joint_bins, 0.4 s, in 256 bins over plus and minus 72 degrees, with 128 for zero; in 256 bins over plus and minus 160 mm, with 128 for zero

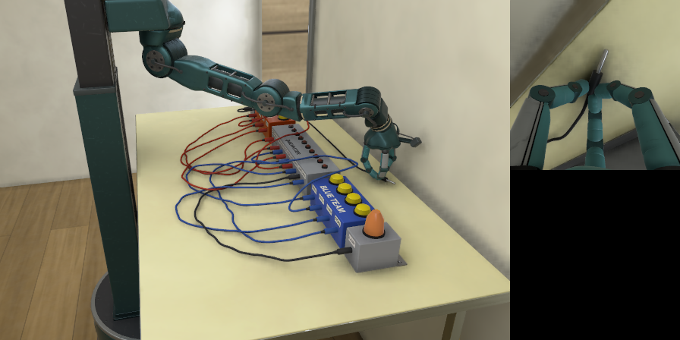R joints 35 69 32 32 -77 127, 634 -322 798, 0 0 -100, -95 -30 0, 5, tips 0 -17 152, 7 4 149, -6 3 149. Torso joints 466. Base. Camera 9 -1398 1417, 21 87 -45, 97 -24 -1

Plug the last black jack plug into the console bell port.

128 128 127 128 128 128 43 128 129 127 128 127 127 129 127 127 152 128 128 128
